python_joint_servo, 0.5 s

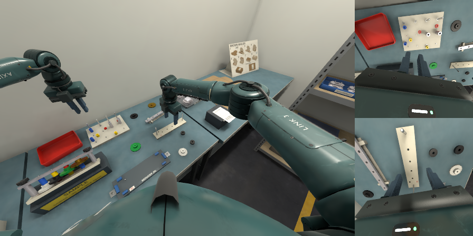R joints 84 0 -99 49 -88 79 -82, 568 -4 90, 0 0 -100, -76 -65 0, 64. L joints 100 55 -101 77 -85 86 -143, 539 386 204, 5 1 -100, 28 -96 0, 20. Torso joints 432. Base. Camera 111 -6 543, 71 -5 -70, -7 -100 0
right.servo_j([1.471, 0.007, -1.730, 0.848, -1.538, 1.387, -1.429])
right.gripper.move(0.064)
left.servo_j([1.750, 0.962, -1.770, 1.336, -1.487, 1.502, -2.491])
left.gripper.move(0.020)
torso.move(0.432)
base.move(0.000, 0.000, 0.000)

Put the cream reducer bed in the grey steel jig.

right.servo_j([1.363, -0.105, -1.757, 0.618, -1.566, 1.305, -1.425])
left.servo_j([1.561, 0.813, -1.758, 0.851, -1.472, 1.350, -2.717])
